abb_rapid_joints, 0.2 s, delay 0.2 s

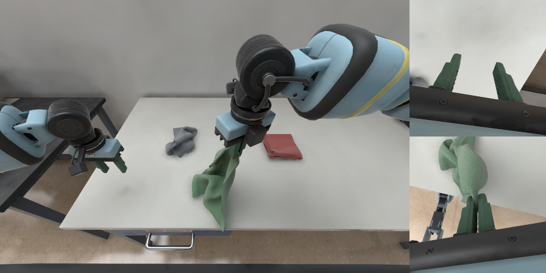R joints 127 29 -84 114 -78 95 60, 413 -78 1035, 2 2 -100, 46 -89 -1, 4. L joints 110 63 -87 118 87 -89 55, 439 299 914, 0 -1 -100, 0 100 -1, 51. Torso joints 411. Base. Head 0 46. Camera 192 0 1319, 70 0 -72, 0 -100 0
T_ROB_R: MoveAbsJ [126.7,28.6,-83.9,114.3,-78.0,95.0,59.6], vmax, fine, tool0;
T_ROB_R: g_MoveTo 4.4;
T_ROB_L: MoveAbsJ [110.4,63.1,-87.1,118.4,86.7,-89.0,55.2], vmax, fine, tool0;
T_ROB_L: g_MoveTo 50.5;
Set_torso [411.2];
Set_base [0.0,0.0,0.0];
Set_head [0.1,45.7];

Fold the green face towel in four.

T_ROB_R: MoveAbsJ [129.4,28.7,-79.3,109.5,-75.8,98.8,42.0], vmax, fine, tool0;
T_ROB_R: g_MoveTo 3.2;
Set_base [0.1,-0.1,0.0];
Set_head [0.1,45.8];
